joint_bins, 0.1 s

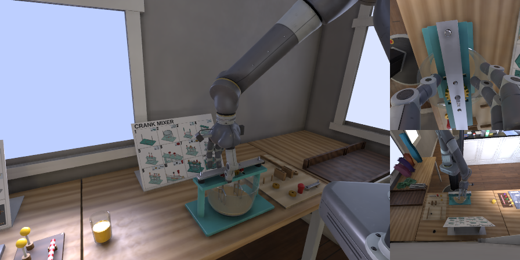R joints -34 23 29 115 -37 52 41, 332 400 983, 9 -2 -100, 92 38 8, 57, tips 0 -40 182, 30 57 185, 0 41 184, -30 109 169. Torso joints 782. Base. Camera -318 446 1342, 94 8 -32, 9 -100 1

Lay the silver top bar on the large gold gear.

128 128 128 128 128 128 128 255 128 124 126 128 133 124 128 134 126 128 129 127 128 128 128 128
